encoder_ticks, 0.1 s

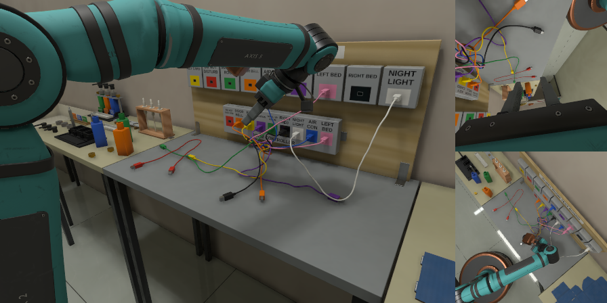R joints -5 5 92 38 102 -115, 629 188 235, -35 57 -74, -85 -53 0, 38. Camera 208 -393 446, 47 79 -39, 85 -53 -5
1986,2106,3096,2475,3204,734,38

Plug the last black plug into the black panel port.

1960,2117,3110,2424,3248,624,38
